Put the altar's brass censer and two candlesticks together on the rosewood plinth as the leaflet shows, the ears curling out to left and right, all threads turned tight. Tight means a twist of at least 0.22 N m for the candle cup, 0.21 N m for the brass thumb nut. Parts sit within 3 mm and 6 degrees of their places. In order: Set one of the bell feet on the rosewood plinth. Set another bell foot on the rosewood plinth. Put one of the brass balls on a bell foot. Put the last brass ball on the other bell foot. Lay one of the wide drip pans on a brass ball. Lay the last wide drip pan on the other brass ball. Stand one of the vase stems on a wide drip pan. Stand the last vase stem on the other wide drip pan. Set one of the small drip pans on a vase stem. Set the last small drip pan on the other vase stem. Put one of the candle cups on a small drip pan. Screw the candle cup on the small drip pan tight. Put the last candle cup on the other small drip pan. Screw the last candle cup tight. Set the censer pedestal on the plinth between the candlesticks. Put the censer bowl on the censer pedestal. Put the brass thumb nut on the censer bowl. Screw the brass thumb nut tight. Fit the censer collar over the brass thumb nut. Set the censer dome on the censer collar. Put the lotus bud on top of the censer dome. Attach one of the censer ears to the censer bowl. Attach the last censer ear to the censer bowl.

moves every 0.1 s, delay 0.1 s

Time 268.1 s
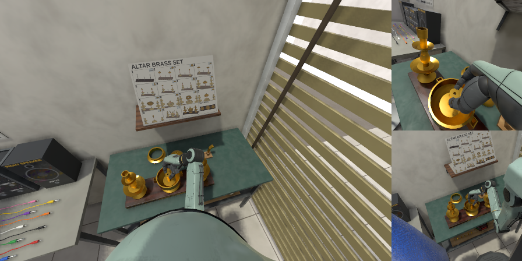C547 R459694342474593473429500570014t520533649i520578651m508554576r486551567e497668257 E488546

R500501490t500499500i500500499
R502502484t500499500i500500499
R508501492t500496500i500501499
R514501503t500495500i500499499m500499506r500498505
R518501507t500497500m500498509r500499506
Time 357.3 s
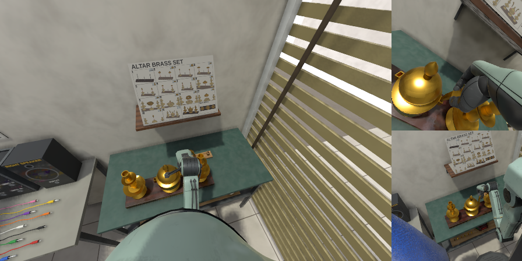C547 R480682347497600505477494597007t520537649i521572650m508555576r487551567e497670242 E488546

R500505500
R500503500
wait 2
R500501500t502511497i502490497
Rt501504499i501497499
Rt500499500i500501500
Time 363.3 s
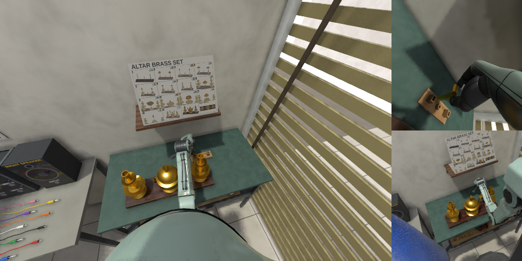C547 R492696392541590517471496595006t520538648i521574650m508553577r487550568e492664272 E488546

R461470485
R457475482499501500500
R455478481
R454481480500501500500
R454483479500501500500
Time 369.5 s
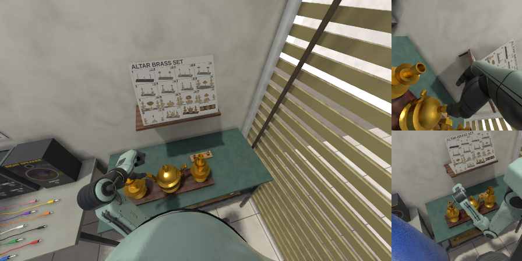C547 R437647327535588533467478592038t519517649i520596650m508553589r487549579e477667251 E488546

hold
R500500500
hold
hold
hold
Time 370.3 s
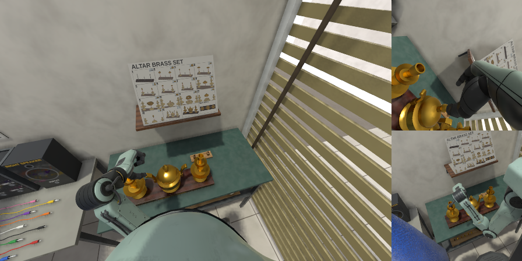C547 R438646327535588533468479592038t519517649i520596650m508553589r487549579e476667252 E488546

done
